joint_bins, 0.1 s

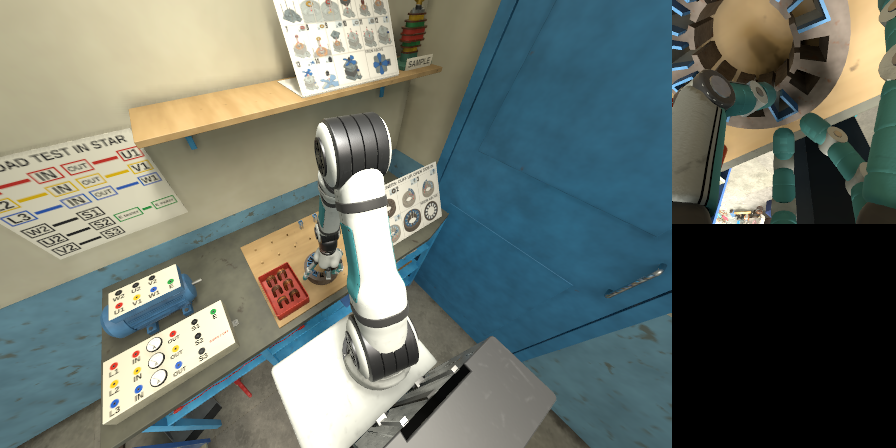R joints 15 28 135 2 17 158, 411 -91 79, 1 1 -100, -100 -9 -1, 27, tips 0 -23 146, 92 -30 144, 13 17 146, -12 16 146, -92 -30 144. Torso joints 791. Base. Camera 8 142 886, 55 -37 -75, -56 -83 0

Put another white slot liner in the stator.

128 125 122 128 137 109 57 128 130 128 132 127 125 128 128 128 128 128 128 126 127 127 128 128 128 128
